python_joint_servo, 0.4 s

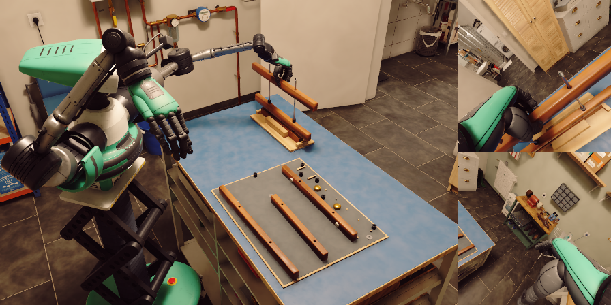R joints 151 50 -96 80 -92 113 -130, 431 -320 594, 0 0 -100, 88 -48 0, 96, tips 15 -12 123, 21 106 124, 4 106 125, -13 107 122, -28 104 102. L joints 90 83 -75 72 67 -68 31, 489 665 253, 0 2 -100, -76 -66 -2, 17, tips 15 -30 124, 20 -62 126, 4 -61 125, -13 -60 122, -27 -59 109. Torso joints 309. Base. Camera 797 -997 1096, -26 77 -58, 95 29 -5
right.servo_j([2.635, 0.866, -1.672, 1.396, -1.607, 1.973, -2.269])
right.gripper.move(0.096)
right.move_thumb(0.015, -0.012, 0.123)
right.move_index(0.021, 0.106, 0.124)
right.move_middle(0.004, 0.106, 0.125)
right.move_ring(-0.013, 0.107, 0.122)
right.move_little(-0.028, 0.104, 0.102)
left.servo_j([1.579, 1.455, -1.305, 1.254, 1.161, -1.195, 0.533])
left.gripper.move(0.017)
left.move_thumb(0.015, -0.030, 0.124)
left.move_index(0.020, -0.062, 0.126)
left.move_middle(0.004, -0.061, 0.125)
left.move_ring(-0.013, -0.060, 0.122)
left.move_little(-0.027, -0.059, 0.109)
torso.move(0.309)
base.move(0.000, 0.000, 0.000)

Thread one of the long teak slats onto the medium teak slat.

right.servo_j([2.635, 0.867, -1.672, 1.397, -1.608, 1.973, -2.270])
left.servo_j([1.413, 1.483, -1.377, 1.285, 1.179, -0.978, 0.637])
left.gripper.move(0.002)
left.move_thumb(0.013, -0.046, 0.118)
left.move_index(0.020, -0.051, 0.123)
left.move_middle(0.004, -0.058, 0.124)
left.move_ring(-0.013, -0.058, 0.121)
